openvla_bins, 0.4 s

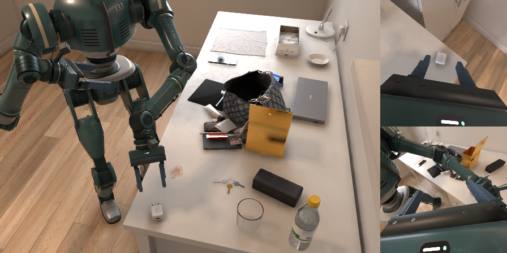R -285 -157 1096, 73 -1 68, 57 54 -61, 110. L -120 188 1121, 17 99 2, -97 17 -18, 63. Camera 987, 0 -75 -66

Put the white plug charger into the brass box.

128 144 142 128 128 128 255 128 144 142 128 128 128 146
